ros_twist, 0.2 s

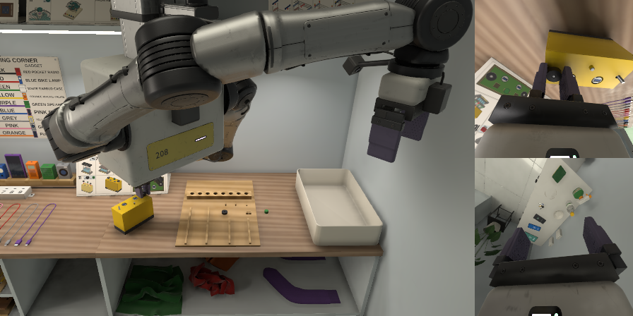R 578 33 723, 0 0 -100, 0 100 0, 94. L -388 137 121, 0 0 -100, 4 -100 0, 25. Base. Camera 735 -486 944, -60 64 -47, 72 69 2

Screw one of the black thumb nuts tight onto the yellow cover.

right_twist: {linear: {x: 0.000, y: 0.000, z: 0.000}, angular: {x: 0.00, y: 0.00, z: 0.00}}
right_gripper: {position: 0.094}
left_twist: {linear: {x: 0.000, y: 0.000, z: 0.000}, angular: {x: 0.00, y: 0.00, z: -2.04}}
left_gripper: {position: 0.000}
cmd_vel: {linear: {x: 0.000, y: 0.000}, angular: {z: 0.00}}
